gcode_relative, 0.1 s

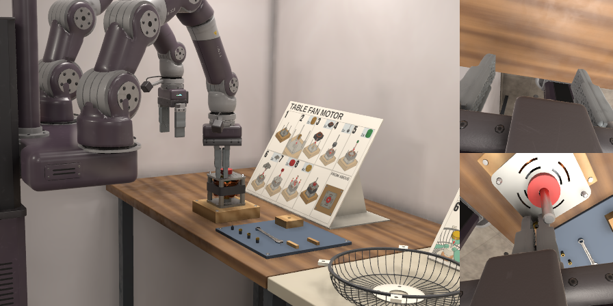R 411 -33 112, 1 -1 -100, 90 -43 1, 7. L 422 290 173, 0 0 -100, 0 -100 0, 94. Base. Camera -441 -1586 493, 48 86 -18, 87 -49 2

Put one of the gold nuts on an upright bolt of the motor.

T1 G91 G1 X0.7 Y-0.4 Z-0.1 A0.1 B0.0 C-11.9 S0.2
